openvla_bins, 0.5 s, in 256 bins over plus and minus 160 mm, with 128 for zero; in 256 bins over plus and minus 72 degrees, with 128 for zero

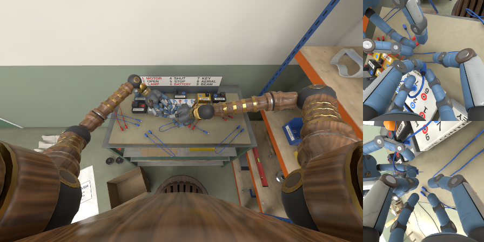R -50 -31 873, -62 6 78, 11 99 1, 34, tips 0 -27 179, 26 0 178, 0 26 178, -27 0 179. L -97 -69 911, 65 59 47, -43 80 -41, 59, tips 0 39 179, 14 0 180, 0 -39 179, -14 0 180. Base. Head 0 60. Camera 919, 0 -50 -87

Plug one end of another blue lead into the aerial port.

129 130 122 128 128 128 44 128 128 128 128 128 128 128 128 128 128 128 128 128 128 128 128 128 128 70 128 122 128 132 128 130 128 133 128 122 128 132 128 128 128 128 128
